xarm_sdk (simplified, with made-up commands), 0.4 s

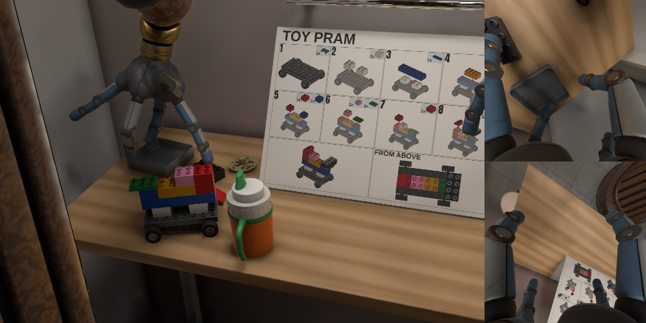R 603 -336 220, 0 0 -100, 0 100 0, 195, tips 0 -110 179, 109 0 179, 0 109 179, -109 0 179. L 534 416 66, -26 18 -95, -90 -40 17, 75, tips 0 48 179, 138 -1 163, 0 -47 179, -146 0 158. Base. Camera -314 -594 716, 66 58 -48, 62 -78 -10
right.set_servo_cartesian([603.5, -335.5, 220.3, 179.8, -0.1, 180.0])
right.set_gripper_position(850)
right.move_thumb(0.0, -109.6, 178.9)
right.move_index(109.4, 0.0, 179.0)
right.move_middle(0.0, 109.4, 179.0)
right.move_ring(-109.4, 0.0, 179.0)
left.set_servo_cartesian([534.4, 416.0, 65.9, 169.6, 15.2, -68.9])
left.set_gripper_position(328)
left.move_thumb(0.0, 48.1, 178.7)
left.move_index(138.5, -0.9, 163.3)
left.move_middle(0.4, -46.8, 178.7)
left.move_ring(-146.0, -0.1, 157.6)
base.move(0.0, 0.0, 0.0)

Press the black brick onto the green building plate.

right.set_servo_cartesian([603.1, -335.8, 220.3, 179.8, -0.1, 180.0])
left.set_servo_cartesian([537.6, 405.3, 96.5, 172.2, 15.1, -63.4])
left.set_gripper_position(414)
left.move_thumb(0.0, 57.5, 178.7)
left.move_index(146.5, 0.1, 157.3)
left.move_middle(0.4, -57.4, 178.3)
left.move_ring(-146.0, -0.1, 157.8)
